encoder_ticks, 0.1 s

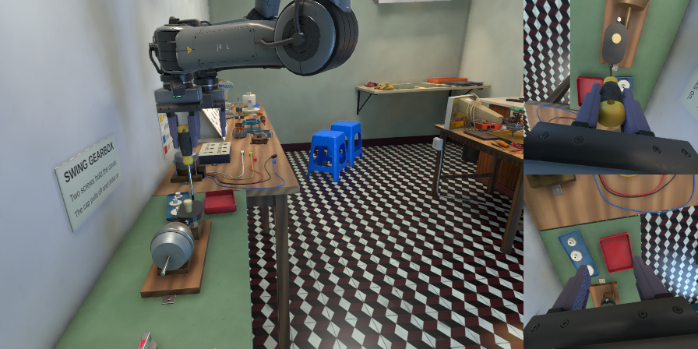R joints 9 40 -45 110 -83 -56 35, 270 -205 207, 1 0 -100, -100 -9 -1, 62. L joints -5 -2 -35 98 -34 -96 -18, 301 -20 229, 0 -1 -100, 100 5 0, 30. Torso joints 728. Base. Camera 120 704 409, 1 -94 -35, -100 1 -4
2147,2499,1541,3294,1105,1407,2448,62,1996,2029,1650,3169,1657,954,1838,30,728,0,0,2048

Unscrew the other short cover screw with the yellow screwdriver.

2147,2499,1541,3294,1105,1407,2448,62,1998,2024,1660,3156,1613,959,1765,0,728,0,0,2048
